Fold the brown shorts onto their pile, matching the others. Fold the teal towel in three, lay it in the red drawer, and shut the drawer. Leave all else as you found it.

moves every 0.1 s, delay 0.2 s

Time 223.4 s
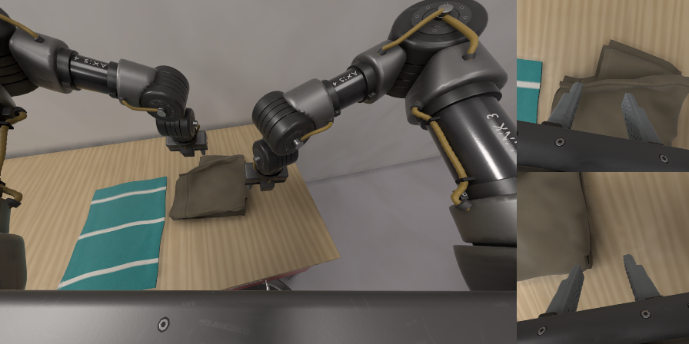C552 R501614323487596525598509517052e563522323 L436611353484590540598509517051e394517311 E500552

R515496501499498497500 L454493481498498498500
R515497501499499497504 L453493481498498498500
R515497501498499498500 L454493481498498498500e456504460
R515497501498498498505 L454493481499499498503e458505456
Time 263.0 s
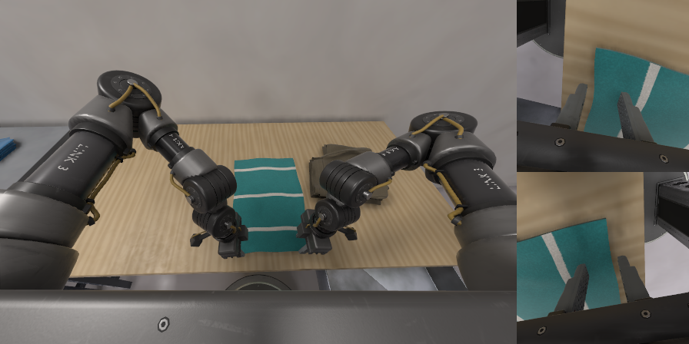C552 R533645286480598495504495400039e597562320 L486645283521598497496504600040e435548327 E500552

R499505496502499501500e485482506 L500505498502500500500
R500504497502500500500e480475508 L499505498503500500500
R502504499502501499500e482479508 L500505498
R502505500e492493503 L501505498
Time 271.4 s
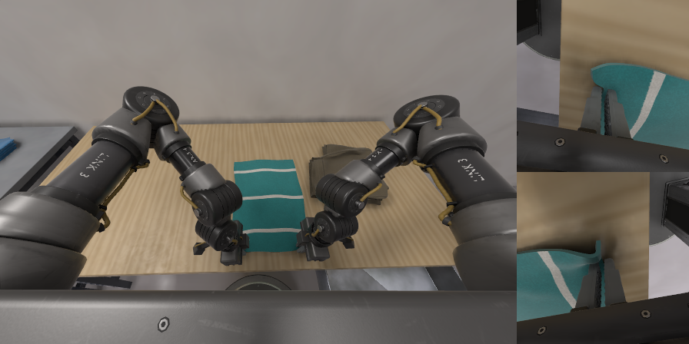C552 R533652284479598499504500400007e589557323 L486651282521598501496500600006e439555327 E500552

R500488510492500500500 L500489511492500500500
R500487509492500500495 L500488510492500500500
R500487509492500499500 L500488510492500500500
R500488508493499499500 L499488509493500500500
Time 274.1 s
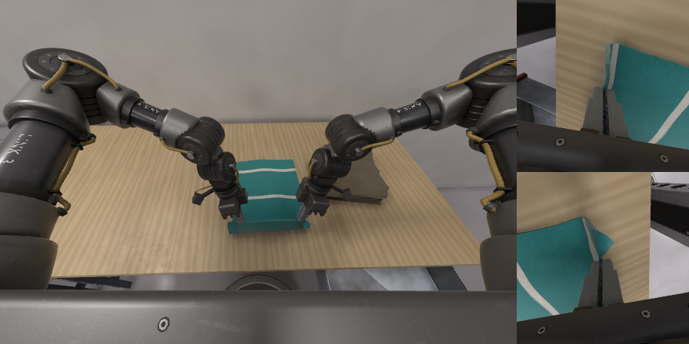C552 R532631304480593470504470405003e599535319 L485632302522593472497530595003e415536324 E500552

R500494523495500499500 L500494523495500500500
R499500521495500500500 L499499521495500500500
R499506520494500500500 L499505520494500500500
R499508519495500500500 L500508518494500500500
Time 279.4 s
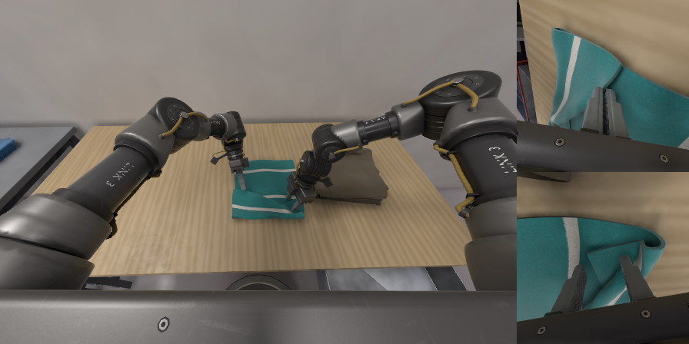C552 R530650324480598491529497405044e593546322 L484649340523575438497564577003e449559325 E500552

R500504500
R500503500
R500503500
R500500500
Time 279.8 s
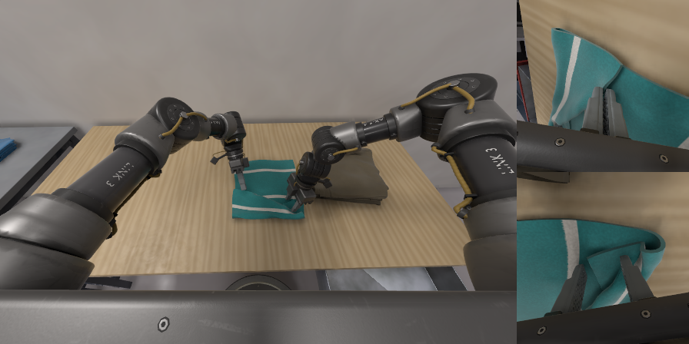C552 R530651324480598491530497405044e593547323 L484649340523575438497564577003e449559325 E500552

hold
hold
hold
hold
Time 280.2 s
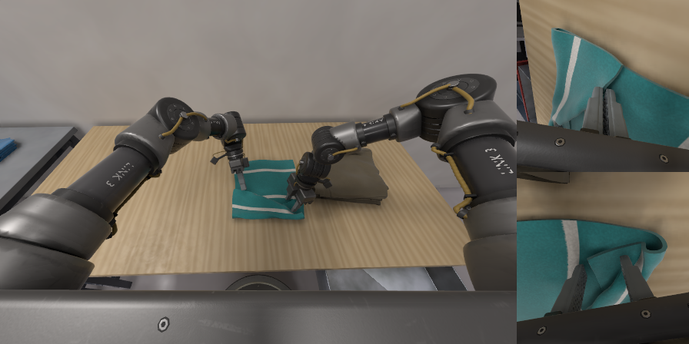C552 R530651324480598491530497405044e593547322 L484649340523575438497564577003e449559325 E500552

hold
R500500499500500500494
R500500498500500500487
R501500497
R501500497500500500490
R501501496500500500490
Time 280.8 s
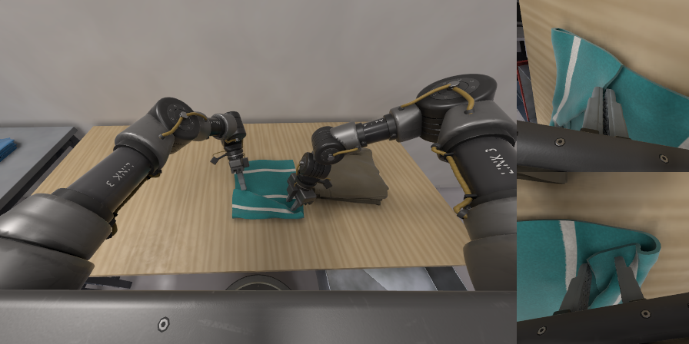C552 R530651324480598490530497405031e593547322 L484649340523575438497564577003e449559325 E500552

R501501497500500500496
R501500497
R501500497500500500492
R501501496
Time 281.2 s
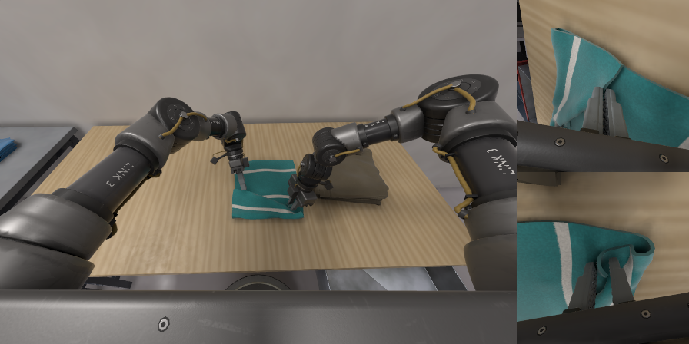C552 R530651322480598490530496405018e594547322 L484649340523575438497564577003e449559325 E500552

R501501496500500500497
R501501496
R501501496
R501501496
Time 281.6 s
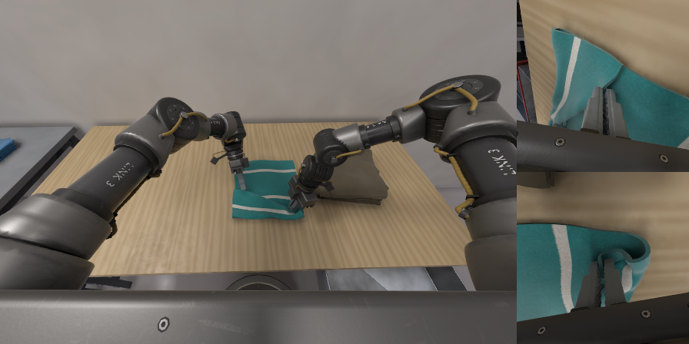C552 R531651321480598491529497405007e594547322 L484649340523575438497564577003e449559325 E500552

R501501496
hold
R501501499
hold
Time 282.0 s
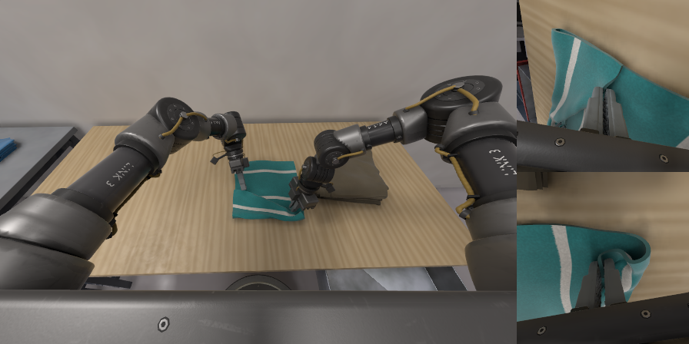C552 R531651320480598491529497404007e595547322 L484649340523575438497564577003e449559325 E500552

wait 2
R500500499
hold
R500499499
hold
R500499500
R501498500
R502495503496501500500
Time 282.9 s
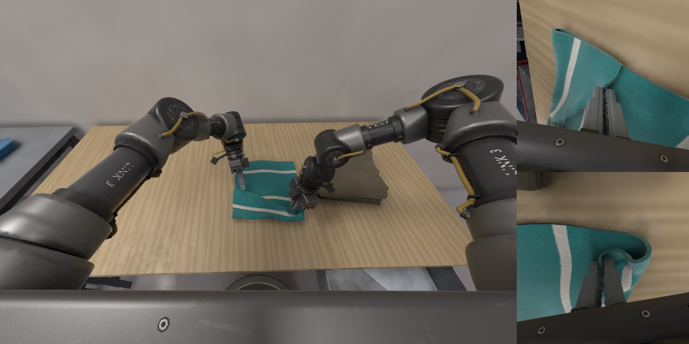C552 R531651320480598490529497405006e595547322 L484649340523575438497564576003e449559325 E500552

R503493506492503499500
R504492508490504499495
R504492507490504499500
R503492507490504499500
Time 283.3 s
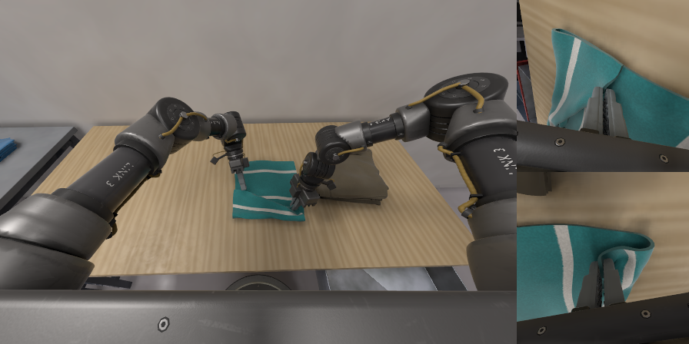C552 R532648322481597484527489404005e595545322 L484649340523575438497564577003e449559325 E500552

R503492508490503499500
R504495509489504498500
R504499509489504498500
R504501509488504498500
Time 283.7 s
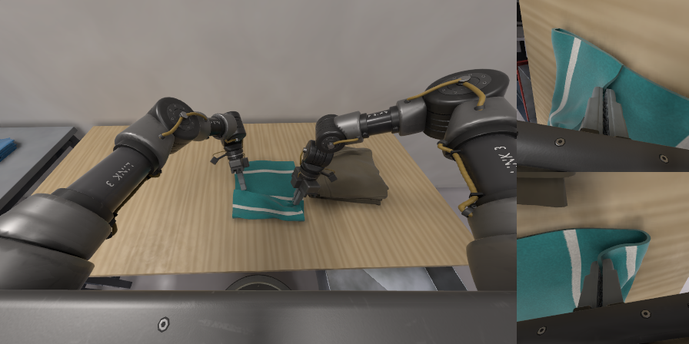C552 R534645325481593470521474406003e593544322 L484649340523575438497564577003e449559325 E500552

R503501509488504497500
R503500509489504497500
R503500509490504498500
R502500506494503499500
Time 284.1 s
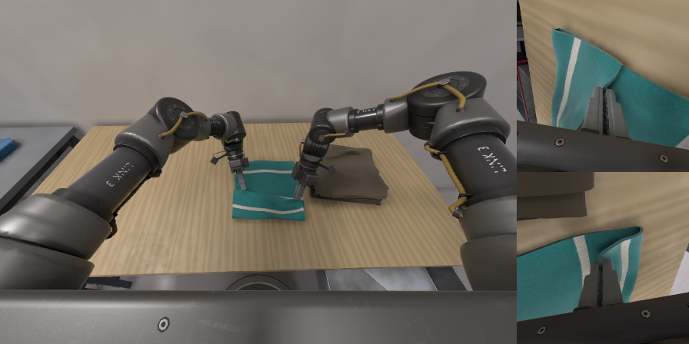C552 R535645329482587455514457411003e585547324 L484649340523575438497564577003e449559325 E500552

R501500501498501499500
hold
hold
R501502504496501499500 L500500499
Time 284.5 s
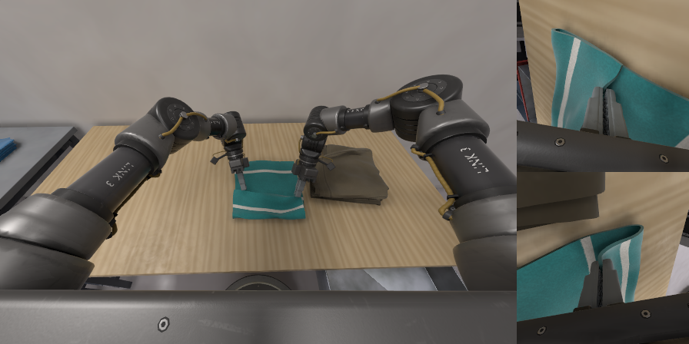C552 R536645331481584449511450414003e582548325 L484649340523575438497564577003e449559325 E500552

R502505508492502498500 L500500498
R501506509490503498500 L500500498
R501506509490503498500 L500500499
R501506508491502497500 L501500498
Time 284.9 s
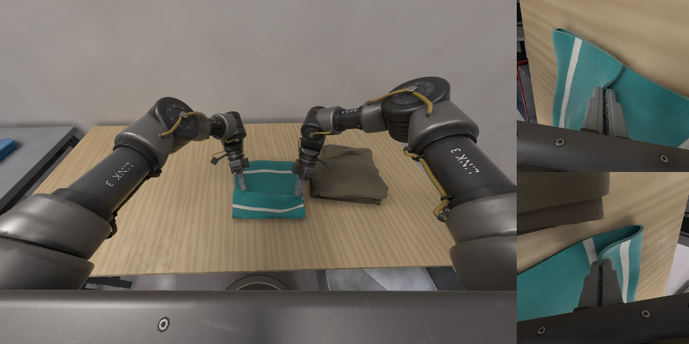C552 R537646333482580443508444418003e574552326 L484649340523575438497564576003e448559325 E500552

R501505507492502497500 L501500497
R500502505495502499500
hold
hold
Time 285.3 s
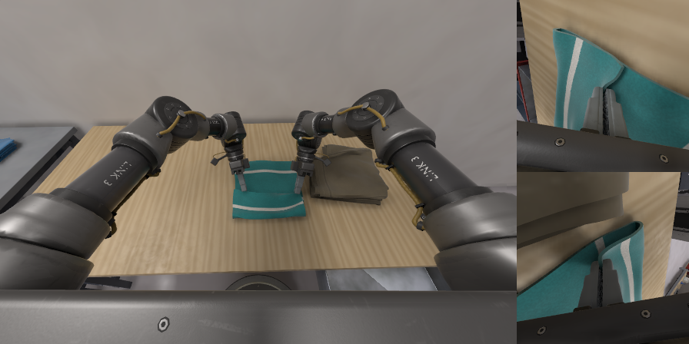C552 R537649337482573434503433426003e561558327 L484649339523575438497564577003e448559325 E500552

hold
hold
hold
R500500499500500500515 L500500500500500500515
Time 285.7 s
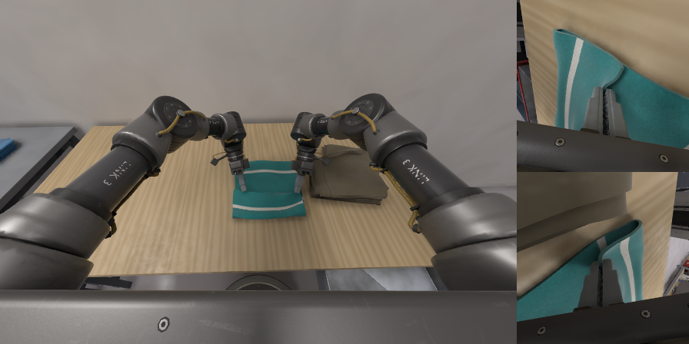C552 R537648337481573434503433426003e561558327 L484649339523575438497564577003e447559325 E500552

hold
hold
R500500500
hold
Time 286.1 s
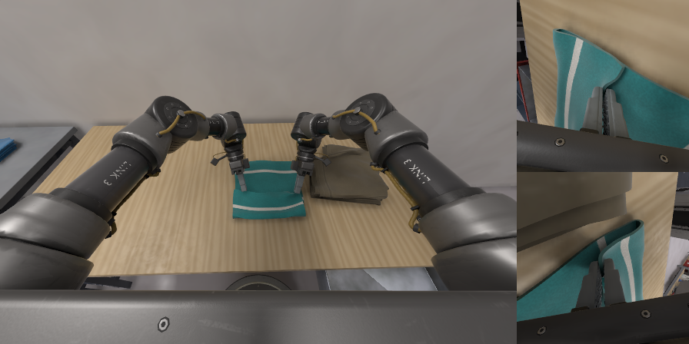C552 R537649337481573434503433426018e561558327 L484649339523575438497564577017e448559325 E500552

hold
hold
hold
R500499506504499500500 L500498505504500500500
R499498513509499500500 L499497510508500500500
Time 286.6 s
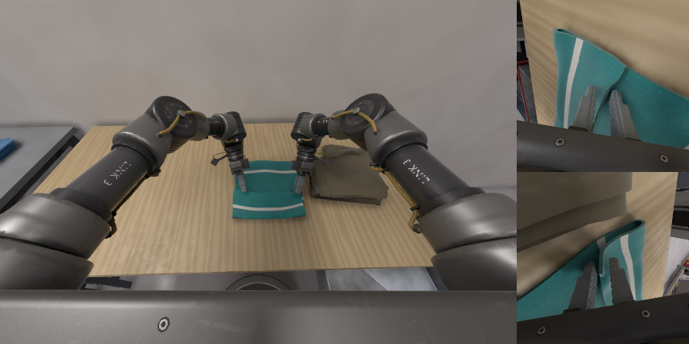C552 R537649337481573434503433426018e561558327 L484649339523575438497564577018e448559325 E500552

R499497516511500500500 L499496512509500500500
R500497515511500500503 L500497511509500500500
R500497515511500500500 L500496512509500500500
R499497515510500500500 L500496511509500500500
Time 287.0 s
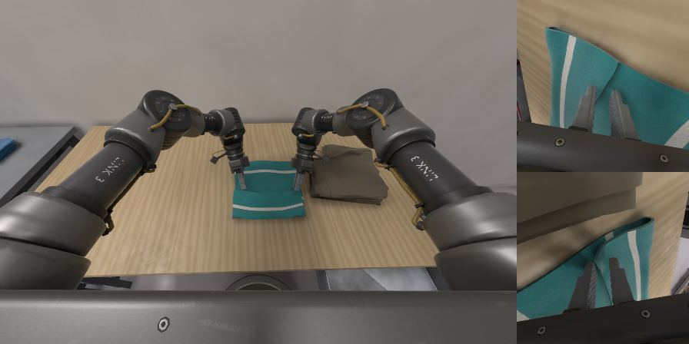C552 R537648342482580443503443418018e566554327 L484648343523581446497556583018e444555326 E500552

R499498510506500500500 L500497507506500500500
hold
hold
R500500500
